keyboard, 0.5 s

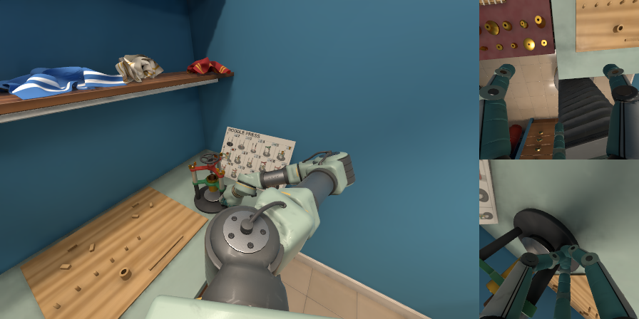R -65 588 570, -38 81 44, -39 29 -87, 1, tips 0 3 140, 8 6 148, 1 12 145. L -426 308 -16, 0 100 0, 10 0 99, 142, tips 0 82 147, 71 -41 147, -71 -41 147. Base. Head -84 32. Camera 636, 0 53 85, 100 0 0

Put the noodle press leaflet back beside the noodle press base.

R> a23 w22 q2 z48 thumb 0 -2 5 index 3 1 9 middle -4 3 12 L> a2 f1 w2 B 1 -1 0.0
